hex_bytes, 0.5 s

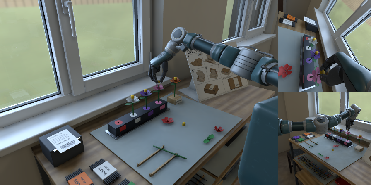R 84 355 895, 0 100 0, -99 0 -12, 8, tips 14 35 124, 24 56 126, 7 59 125, -10 41 62, -21 40 56. Base. Camera 1329, -1 42 91, 100 3 0

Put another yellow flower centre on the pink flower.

7FF7EF87E8068437F0FFF800800800800800800800800800800800800800800800800800800
